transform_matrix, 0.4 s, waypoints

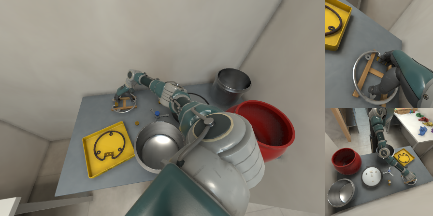R 640 -263 53, -8 7 -99, 66 75 0, 76, tips 15 1 124, 21 92 125, 4 92 125, -12 93 121, -28 94 107. Base. Head -48 56. Camera 102 -58 733, 37 -41 -83, -74 -67 0
matrix: -0.743 0.665 -0.078 0.640 0.661 0.747 0.066 -0.263 0.102 -0.002 -0.995 0.053; gripper: 0.076; thumb: 0.015 0.001 0.124; index: 0.021 0.092 0.125; middle: 0.004 0.092 0.125; ring: -0.012 0.093 0.121; little: -0.028 0.094 0.107
base: 0.000 0.000 0.000
head: -0.838 0.976

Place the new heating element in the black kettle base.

matrix: -0.737 0.671 -0.079 0.640 0.668 0.741 0.067 -0.264 0.103 -0.003 -0.995 0.018; gripper: 0.077; index: 0.021 0.093 0.125; middle: 0.004 0.094 0.125
head: -0.837 0.976
